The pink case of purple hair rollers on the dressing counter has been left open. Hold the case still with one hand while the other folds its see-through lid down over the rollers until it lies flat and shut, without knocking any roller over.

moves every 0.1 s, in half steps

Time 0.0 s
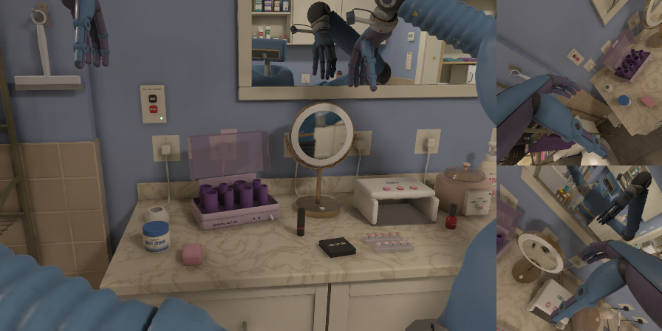C518 R575525506500600500490500600116t515473639i523611642m506611642r489611637e675529431 L428507431500600500510500400116t515527639i523389642m506389642r490388637e392533322

R503496498 L503496498
Lt500501500i500498499
Lt500507496i500491495m500495497r500498499
Lt500515491i500487491m500489493r500490495
Lt500519487i500486489m500486490r500487491
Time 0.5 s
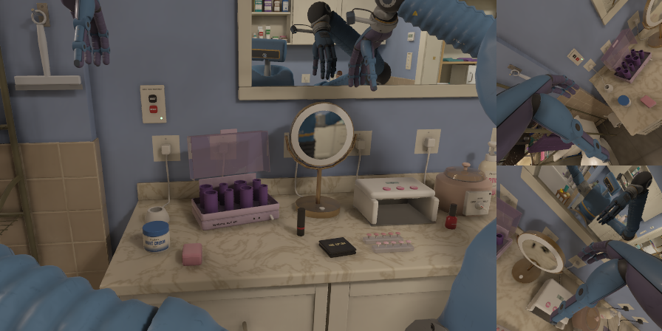C518 R576524506500600500490500600116t515473639i523611642m506611642r489611637e675529430 L428507431500600500510500400116t515535635i523381637m506384639r489385636e392533322

Lt500515487i500485488m500485489r500485489
Li500489492m500489492r500485488
Lm500491494
Lm500495496
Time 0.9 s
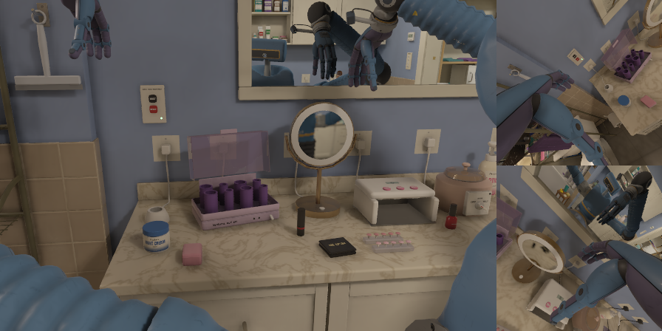C518 R576524506500600500490500600116t515473639i523611642m506611642r489611637e675529430 L428507431500600500510500400116t515549623i523366626m506369628r489368623e392533322

hold
R496496498t500501500i500499500m500499500r500499500 L503500501
R488496500i500499500 L506508506501500497500
R473494502503498501500t500503501i500497500m500497500r500497500 L509522515502498492500m500501501r500501501
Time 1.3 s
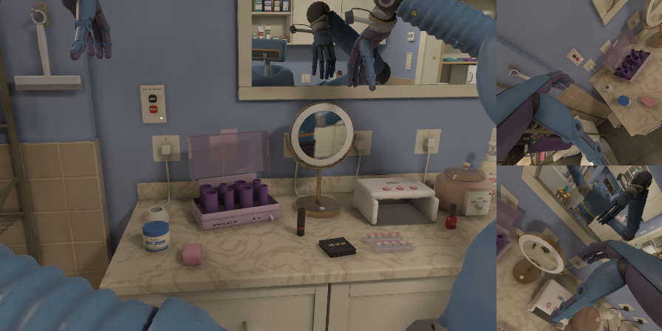C518 R574524506500600500490500600116t515474639i523610642m506610642r489611637e674529431 L429508431501600500510500400116t515549622i523366625m506365625r489365621e392534322

R456492505503496501500t500504502i500493500m500492500r500492500 L512536528504498488500m500500501
R438490510503494501500t500505502m500493500r500494500 L518554541504496484500t500499501i500501500r500502502
R420488514504492502500t500504501i500499500m500499500r500499500 L522568552505496481500t500495504i500504502m500502500r500502502
R407488517505492501500t500506501i500499500m500499500r500499500 L525578560507496477500t500499502i500501502m500503502e493530504
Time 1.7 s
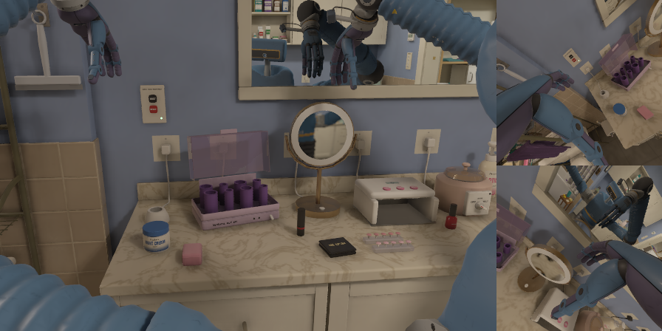C518 R561523508499600502486498599110t515479641i523604642m506604642r489605637e663527433 L432519440512599503512501401116t515548623i523367626m506366626r489367622e391539323

R403486517505492501500t500506500i500496500m500496500r500495500 L527582563508494474500t500498502i500501501m500502501r500502502
R400486517505492501500t500505500i500492500m500492500r500491500 L529584562508494474500t500491506i500506502m500504502
R400488517505492501500t500504500i500495500m500495500r500495500 L529584562508494474500t500499501i500503502m500502502r500502501
R403498517505492501500t499503503i500495500m500495500r500495500 L527586563508494474500t500501500i500500501m500499500r500502501
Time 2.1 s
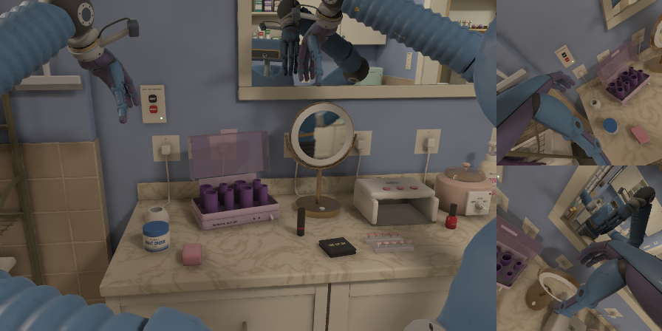C518 R539521512499600505480495598097t515486641i523597642m506598642r490598637e644523434 L438538454529595509517504401116t515542628i523372629m506370628r490369624e389546324

R406508515507492503500t500505500i500495500m500495500r500495500 L527586563506494475500t500493505i500505503m500503501r500502502e497526511
R411522515507492503500t500503500i500495500m500495500r500495500 L529586562507496477500t500501500i500500501m500502502e499522514
R413534515505492501500t500505498i500495500m500495500r500495500 L529586562507496477500t500499501i500502501m500502501e500524519
R418548515505494501500t500505503i500498500m500499500 L528588560507494477500t500491505i500506503m500504502e501524521
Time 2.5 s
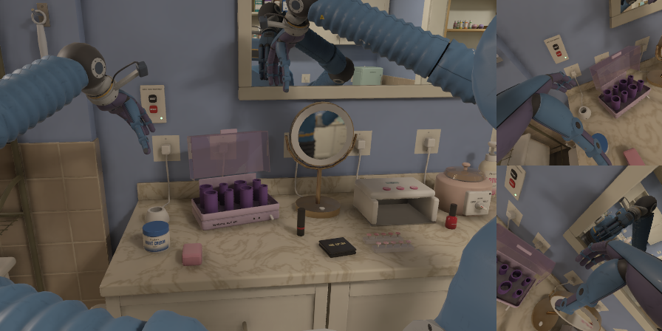C518 R522525515498600507475492597087t515490642i523592642m506593642r490593637e627525434 L443554467543589513520505402116t515541630i523373630m506371629r490370626e389551327

R421558513505494501500t500518506i499490500m500495500 L525590560506494480500t500502499i500499500m500499500
R424568514505494501500t500498499i500499500m500498500 L526592557507496481500t500496503i500502501m500501501
R423566512504492502500t500500499i500498500e430516496 L527590559506496482500t500508495i500496498m500498500
R425564511504494502500t500511500i500493499m500495499e433496487 L526588557506496482500m500500501
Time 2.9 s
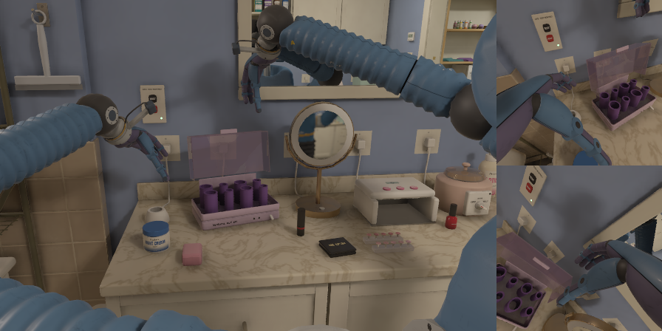C518 R502540519497599510470489595079t515494644i523588642m506589642r490590637e615530434 L449576482556580519524506403116t515539631i523375631m506372630r490371626e389555332

R430556512505494501500t500497497i500502500m500501500 L525586553506496482500i500497499
R438548510505494501500t500495497i500502500m500501500 L524576546505496485500
R450544507i501506500m500503500 L520566540503496486500e509518537
R468530505501498502500t500498499m500501500 L513544529504498491500e509512530
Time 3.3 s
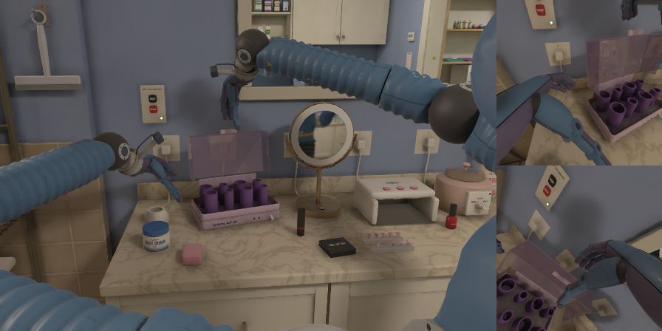C518 R488552522496599512467487593079t515494642i523588642m506589642r490590637e604532432 L453593493565573523527506404116t515544628i523372630m506372631r490371626e391559339

R481514500501498502500i500502500 L510524517503498493500
R492504498 L507510507
R498498497
hold
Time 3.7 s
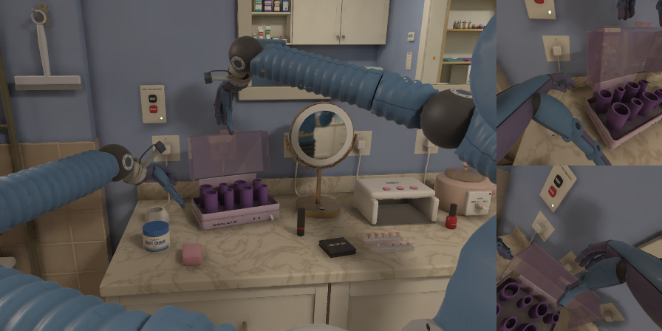C518 R485554522495599513466487593081t515493642i523589642m506589642r490590637e601533432 L454597496567571524528506404116t515544628i523372630m506372631r490371626e392560341

hold
L503496498
hold
hold
R504492495 L505492497
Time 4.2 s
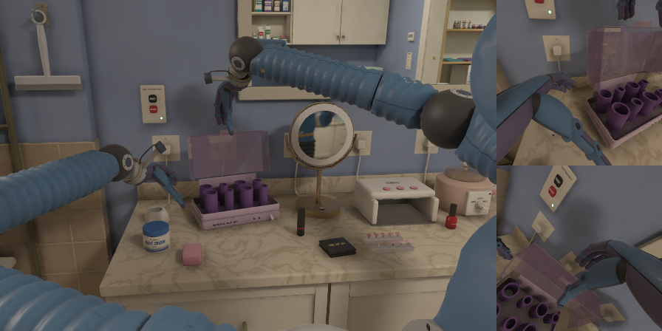C518 R485554522495599513466486593081t515493642i523589642m506589642r490590637e601534432 L454597496567571524528506404116t515544628i523372630m506372631r490371626e392560341

R506492494 L507490496
hold
hold
hold
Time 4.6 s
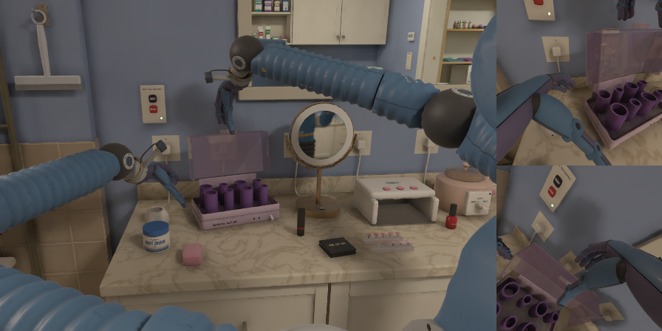C518 R485554522495599513466486593081t515493642i523589642m506589642r490590637e601533432 L455596495567571524528506404116t515544628i523372630m506372631r490371626e392560341

R502502496 L509502499
R502510496 L520510502
R504520495 L532522506
R504530495503500501500 L538532509498500501500t500499501i500501501m500501501r500502501
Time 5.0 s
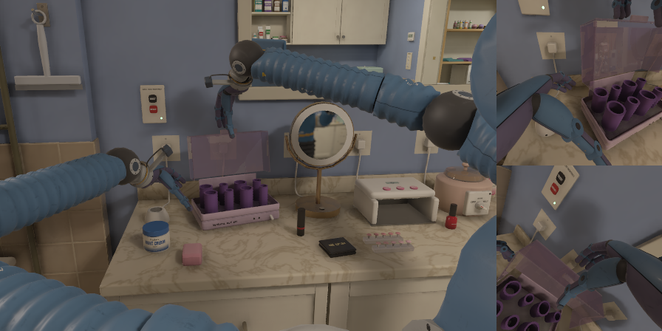C518 R485557521495599513466486593081t515493642i523589642m506589642r490590637e602534432 L459600497567571524528506404116t515544628i523372630m506372631r490371626e392560343

R505536492 L538538509i500501500m500501500
R505536490 L533538508t500494504i500504502m500503501r500505503
R505528490 L523536503t500498502i500502502m500503502r500503502e508506521
R504524491 L517532501t500497503i500503503m500504504r500504503
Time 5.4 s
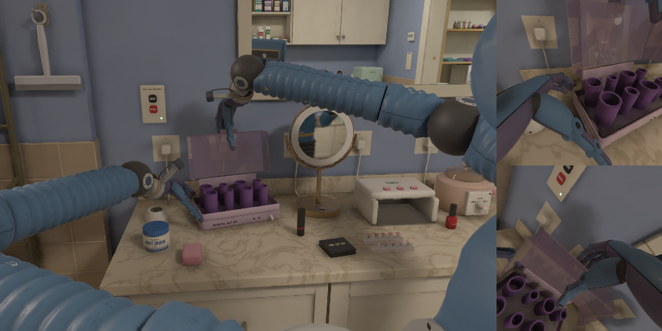C518 R485565520495599514466485593081t515493642i523589642m506589642r490590637e606538435 L464609499566571523528505404116t515540631i523375633m506375633r490375629e394561348

R504516491 L512520500t500498502i500503503m500503503
R504510495 L509514499t500498501i500502501m500501500
R503502498 L504504500t500492504i500505502m500503500
Lt500499500i500501501m500501501
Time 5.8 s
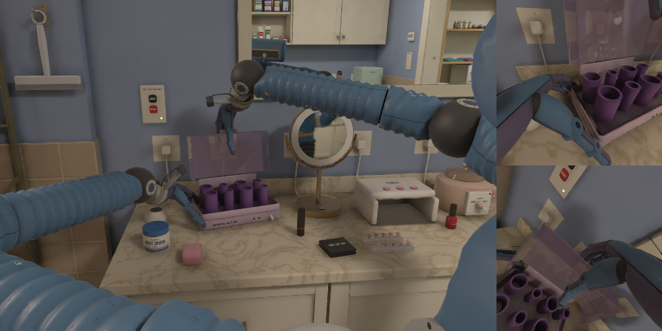C518 R486568520495599514466485593081t515493642i523589642m506589642r490590637e607539435 L465612499566571523528505404116t515535634i523379635m506378635r490377631e394562349

Lt500498501i500503501m500501501
Lt500505498i500499500m500499501r500501501
Lt500500501i500502502m500503502r500505503
L503496498t500496502i500505504m500507504r500508505
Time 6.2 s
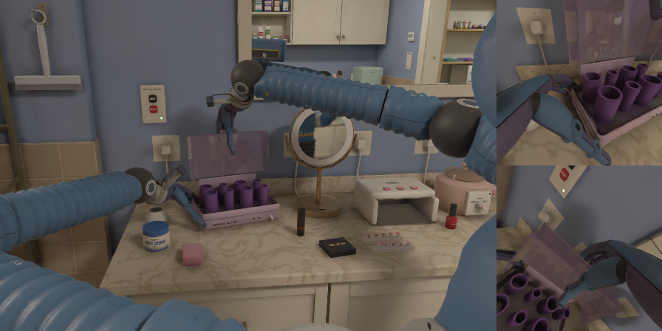C518 R486568520495599514466485593081t515493642i523589642m506589642r490590637e607539435 L465612499566571524528505404116t515534635i523380637m506380637r490380633e394562349

Lt500493504i500509506m500510506r500510506
Lt500492504i500511505m500510505r500510504
Lt500492504i500499499m500499499r500505502
Li500504501m500501500r500503500
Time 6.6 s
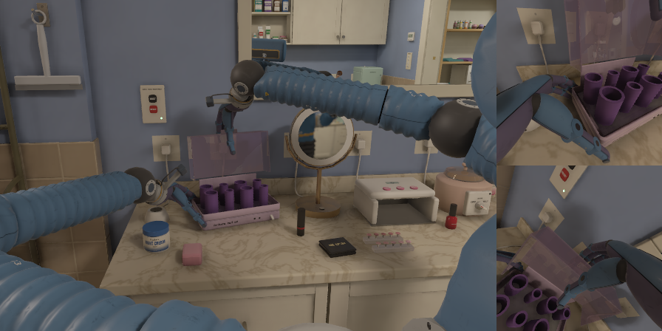C518 R486568520495599514466485593081t515493642i523589642m506589642r490590637e607539435 L465612499566571524528505404116t515530637i523383639m506384640r490390638e394562349

Lt500486505i500508502m500504500r500501500
Lt500480507i499515504m500509502
R503496498 Lt500479507i499516504m500509501
Lr500501500
hold
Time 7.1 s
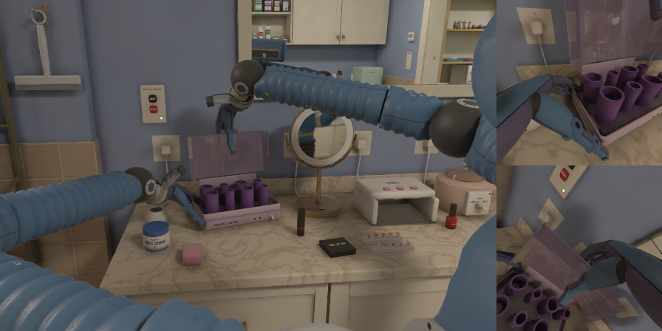C518 R486568520495599514466485593081t515493642i523589642m506589642r490590637e607539435 L465612499566571523528505404116t515528638i523385640m506386641r490391637e394562349

hold
R508494486500498500500 Li499514503
R512494474
R519492458504500502500
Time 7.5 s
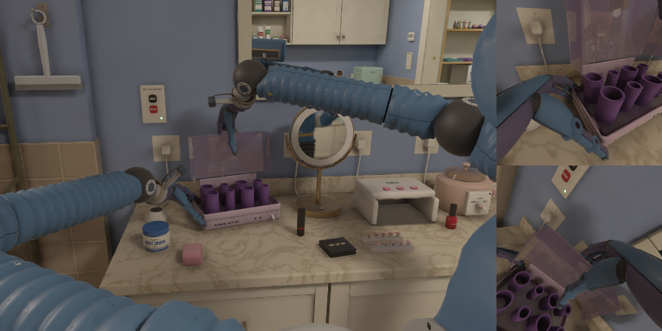C518 R487567516495599514465485593081t515493642i523589642m506589642r490590637e610538436 L465612499566571523528505404116t515528638i523385640m506386641r490391637e394562349

R523496442507500503500
R528502434509500504500
R525510433509500504500
R523520434509500504500 Lt502480506
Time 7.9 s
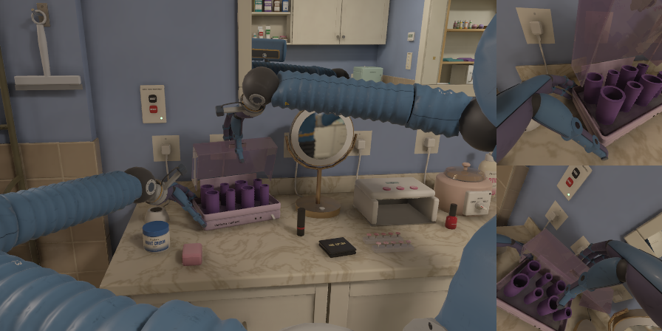C518 R492569504492597521466477591081t515493642i523590642m506590642r490590637e623537438 L466612499566571523528505404116t514528638i523385640m506386641r490391637e394562349

R521528438507500503500
R520538445507498503500
R519544451509500504500
R517550455509500504500
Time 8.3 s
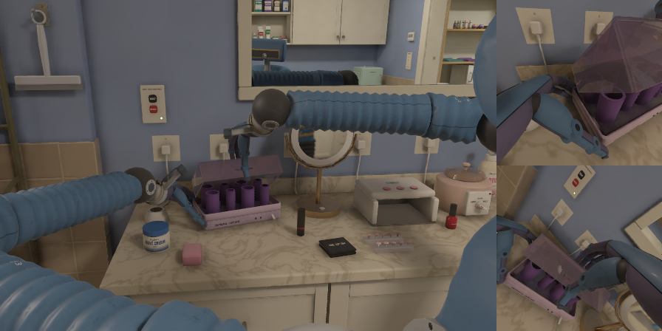C518 R496578493489595528467470589081t515493642i523590642m506590642r490590637e633538439 L466612499566571523528505404116t515527639i523385640m506386641r490391637e394562349

R515552463508500502500
R511546472507500503500e510536508
R507538481505500501500
R506532487503500501500 Lt502482506i498515503m499508501
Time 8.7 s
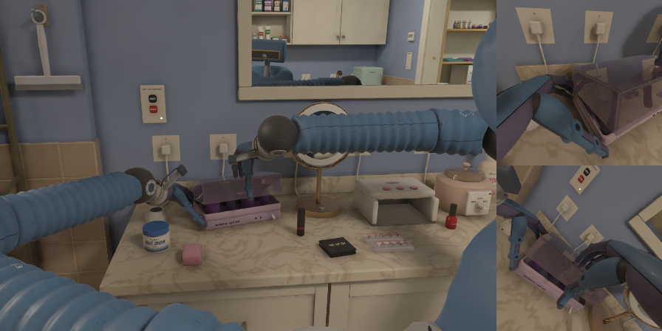C518 R498588488488594533467465588081t515493642i523590642m506589642r490590637e637544440 L466612499566571523528505404116t516527639i524385640m507386641r490391637e394563349

R504524491503500501500
R505524492504500502500
R503522493
R502516496 L503496498
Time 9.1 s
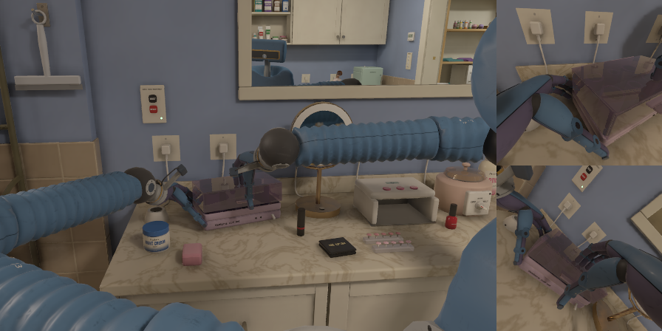C518 R498593487487593534467463587081t515493642i523590642m506589642r490590637e638547441 L466612499566571523528506404116t515528638i523386640m506387641r490391637e394563349

R502510496
hold
L503496498500500500500
hold
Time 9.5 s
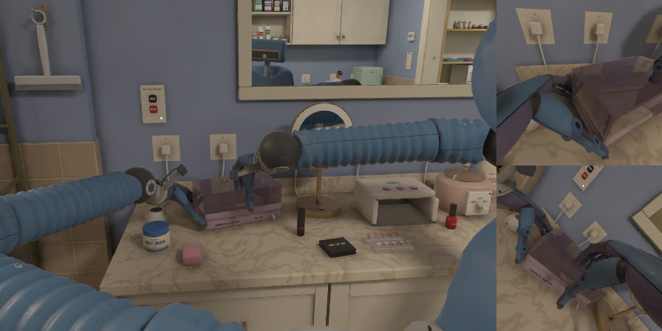C518 R498594487487593535467463587082t515493642i523590642m506590642r490590637e638548441 L466612499566571523528506404116t516528639i522386640m506387641r490391637e394563349

R502500499500500500500
Lt501482506i500514503m500507501
R502496499 Lt501491504i500507502m500503501
R502492499m500498501 Lt500501500i499500500m500501500
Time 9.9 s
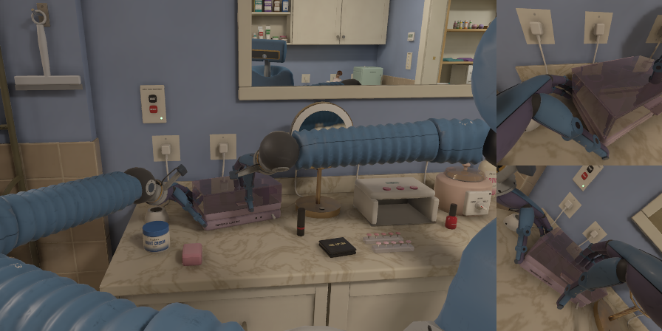C518 R498594487487593535468463587081t515493642i523590642m506590642r490590637e638548441 L466612499566571523528506404116t515528638i523385640m506387641r490391637e394563349

R503484498 Li500499500m500499500r500499500
R503476498 Li500499499m500499499
R504466495m500501500 L501492497t501500500i500499499m500498499r500498500
R505460492 L498482497t500501500i500499499m500498499r500498500e502494503
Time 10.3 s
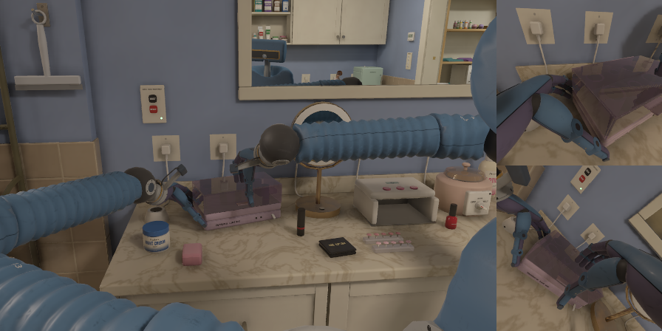C518 R498590487487593534467463587081t515493642i523590642m506589642r490590637e638546441 L465612499566571523528506404116t516530638i523384639m506385640r490390637e394563349

R511456487 L491466494t500505497i500495497m500495497r500494498
R517452478 L485448491t500510494i500492495m500492495r500488494
R522456470 L473440486t500514491i500490493m500490493r500486492
R525452468 L460428480r500490493
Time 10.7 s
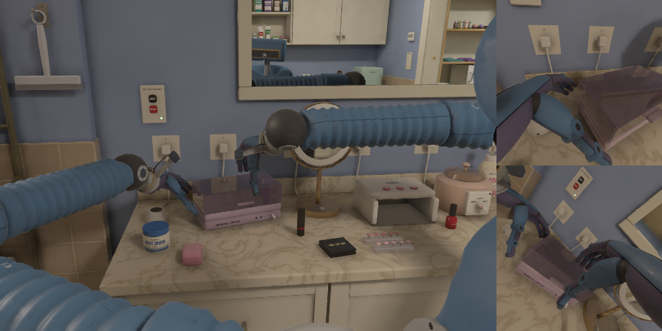C518 R502581483487593535467463587081t515493642i523590642m506589642r490590637e641540439 L461602497566571523528506404116t516541631i523374633m506375634r489376631e393561346

R527450464 L461420467i500498498r500495496e485492464
R526448463 L475418452r500498498e487488456
R526450465 L493416439e486492454
R523454469 L506414433e487490452
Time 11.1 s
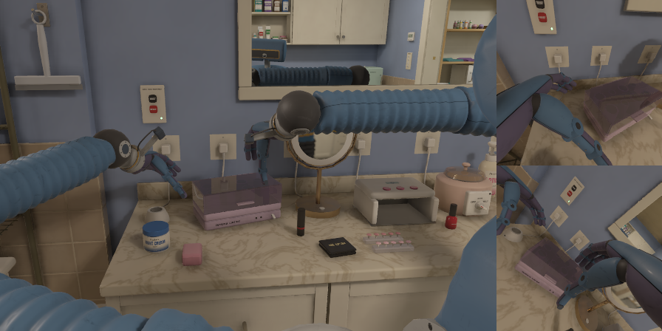C518 R507571476487593535468463587081t515493642i523590642m506589642r490590637e646534437 L456585487566571524528506404116t516543629i523374632m506373632r489373628e390558335

R519468474 L510428440
R513474483 L511446456
R508486490 L508470474
L503486489
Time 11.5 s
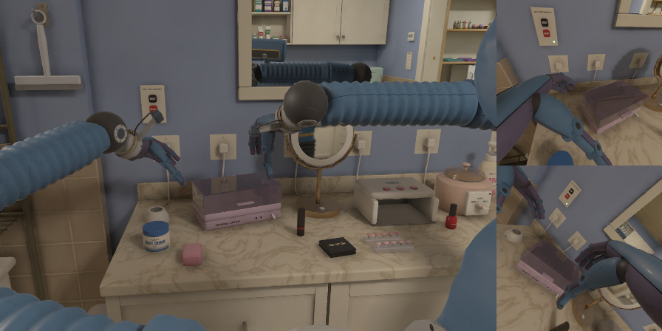C518 R509567473487593535467463587081t515493642i523590642m506589642r490590637e649531436 L457576479566571524528506404116t516543629i523374632m506373632r489373628e388557328

hold
hold
hold
hold
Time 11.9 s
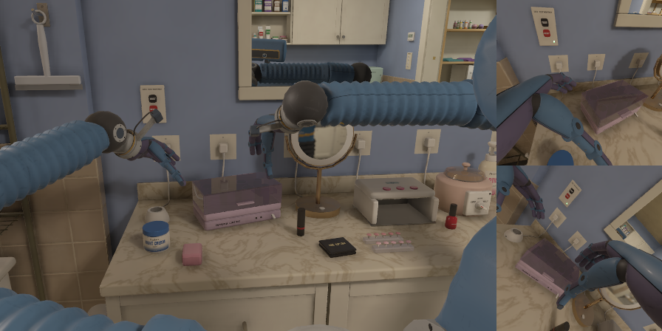C518 R509567473487593534467463587081t515493642i523590642m506589642r490590637e649531436 L457576479566571523528506404116t516543629i523374632m506373632r489373628e388557328

hold
L503496498
hold
hold
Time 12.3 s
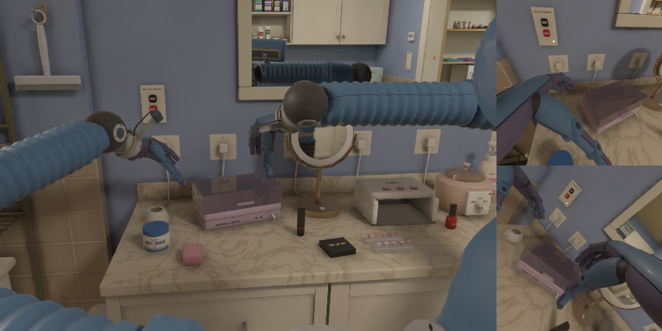C518 R509567473487593534467463587081t515493642i523590642m506589642r490590637e649531436 L457576479566571523528506404116t516543629i523374632m506373632r489373628e388557328

done
